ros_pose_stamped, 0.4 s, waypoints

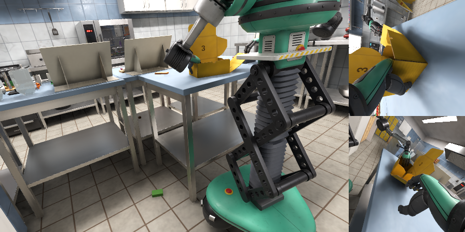R 451 -325 949, 10 39 -92, 18 90 40, 62, tips 15 12 125, 21 88 126, 4 89 125, -12 89 122, -27 88 109. L 521 97 886, 49 -10 -87, 19 98 -1, 3, tips 14 -35 123, 21 -54 125, 5 -53 125, -12 -54 120, -27 -61 109. Base. Camera -558 660 1117, 86 -32 -40, -38 -92 -9
right_pose: {position: {x: 0.4510, y: -0.3250, z: 0.9492}, orientation: {x: 0.101, y: 0.974, z: 0.202, w: 0.032}}
right_gripper: {position: 0.0617}
right_thumb: {thumb_x: 0.0154, thumb_y: 0.0116, thumb_z: 0.1247}
right_index: {index_x: 0.0205, index_y: 0.0878, index_z: 0.1259}
right_middle: {middle_x: 0.0040, middle_y: 0.0887, middle_z: 0.1253}
right_ring: {ring_x: -0.0122, ring_y: 0.0889, ring_z: 0.1216}
right_little: {little_x: -0.0270, little_y: 0.0881, little_z: 0.1095}
left_pose: {position: {x: 0.5211, y: 0.0969, z: 0.8862}, orientation: {x: 0.089, y: 0.962, z: -0.031, w: 0.256}}
left_gripper: {position: 0.0033}
left_thumb: {thumb_x: 0.0140, thumb_y: -0.0351, thumb_z: 0.1235}
left_index: {index_x: 0.0209, index_y: -0.0536, index_z: 0.1254}
left_middle: {middle_x: 0.0046, middle_y: -0.0533, middle_z: 0.1246}
left_ring: {ring_x: -0.0117, ring_y: -0.0541, ring_z: 0.1204}
left_little: {little_x: -0.0272, little_y: -0.0608, little_z: 0.1087}
base: {forward: 0.0000, left: 0.0000, turn_left: 0.000}

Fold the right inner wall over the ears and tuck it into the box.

right_pose: {position: {x: 0.4600, y: -0.2812, z: 0.9589}, orientation: {x: 0.100, y: 0.975, z: 0.198, w: 0.029}}
right_gripper: {position: 0.0685}
right_thumb: {thumb_x: 0.0153, thumb_y: 0.0051, thumb_z: 0.1247}
right_index: {index_x: 0.0205, index_y: 0.0888, index_z: 0.1254}
right_middle: {middle_x: 0.0040, middle_y: 0.0889, middle_z: 0.1254}
right_ring: {ring_x: -0.0122, ring_y: 0.0884, ring_z: 0.1217}
right_little: {little_x: -0.0276, little_y: 0.0907, little_z: 0.1086}
left_pose: {position: {x: 0.5221, y: 0.0982, z: 0.8805}, orientation: {x: 0.089, y: 0.961, z: -0.031, w: 0.261}}
left_gripper: {position: 0.0000}
left_thumb: {thumb_x: 0.0189, thumb_y: -0.0678, thumb_z: 0.1076}
left_index: {index_x: 0.0190, index_y: -0.0338, index_z: 0.1158}
left_middle: {middle_x: 0.0051, middle_y: -0.0452, middle_z: 0.1202}
left_ring: {ring_x: -0.0117, ring_y: -0.0536, ring_z: 0.1202}
left_little: {little_x: -0.0273, little_y: -0.0608, little_z: 0.1087}
base: {forward: 0.0000, left: -0.0001, turn_left: 0.000}
